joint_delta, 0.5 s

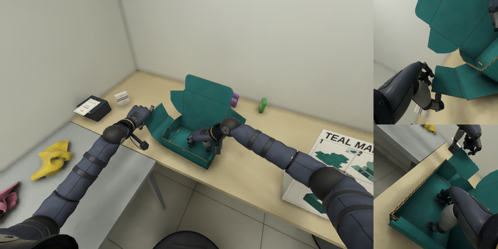R joints 50 25 -70 83 69 -51 -25, 525 -7 17, 1 1 -100, 31 95 1, 58, tips 11 9 123, 20 83 125, 4 82 125, -13 83 121, -27 85 109. L joints 9 32 -16 107 16 -36 -1, 602 246 112, 59 9 -80, -75 44 -50, 29, tips 16 -17 107, 16 -77 108, 6 -43 75, -10 -40 66, -22 -39 60. Torso joints 735. Base. Head 6 49. Camera 122 9 644, 66 7 -75, 10 -99 0

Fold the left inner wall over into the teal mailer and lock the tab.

R485496495475512513473497t504502501i501499501m500500501r500500500l500500500 L492409486562334428494499t502499499i500500500m500500500r500500500l500500500 T499 B500500500 E499499
